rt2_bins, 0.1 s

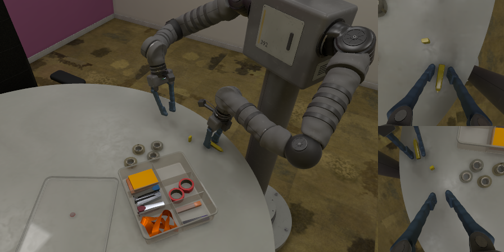R 422 -206 103, -4 34 -94, 99 12 0, 25. L 325 -32 17, 3 -20 -98, -99 -16 0, 33. Camera 1000 661 916, -47 -59 -65, -81 59 5

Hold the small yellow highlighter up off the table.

0 128 128 128 128 128 128 203 128 128 128 128 128 128 192
